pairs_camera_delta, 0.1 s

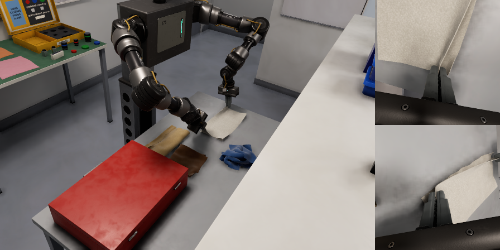R 80 10 1513, 32 28 91, 52 -85 8, 2. L 241 -115 1693, 7 85 52, -83 -24 51, 2. Base. Camera 941, 7 -80 -60

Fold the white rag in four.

R: position x=-1 y=+1 z=+1 rotation rx=-2.3 ry=-1.3 rz=-1.3 grip=+1 | L: position x=-1 y=+1 z=+1 rotation rx=-0.2 ry=+0.1 rz=-0.2 grip=-2 | base forward=+0 left=+0 turn_left=+0.0
